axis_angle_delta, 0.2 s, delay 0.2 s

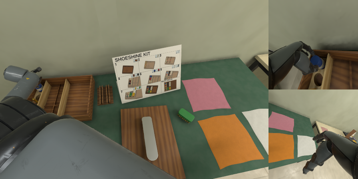R 462 -520 333, 0 0 -100, 100 0 0, 96, tips 17 -13 122, 29 106 123, 6 107 125, -18 107 121. L 233 813 95, 1 1 -100, -21 -98 -1, 19, tips 17 -24 123, 26 -75 125, 6 -45 63, -14 -43 57. Base. Head 29 56. Camera 113 34 746, 49 27 -83, 48 -88 0

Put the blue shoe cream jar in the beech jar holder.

right position: 0.0 0.0 0.0; thumb: 0.0 0.0 0.0
left position: 0.0 0.0 -0.3; gripper: 0.4; thumb: 0.4 -1.7 -0.4; index: -0.1 1.7 -0.4; middle: 0.0 0.0 0.0; ring: 0.0 0.0 0.0
base: 0.0 0.0 0.0
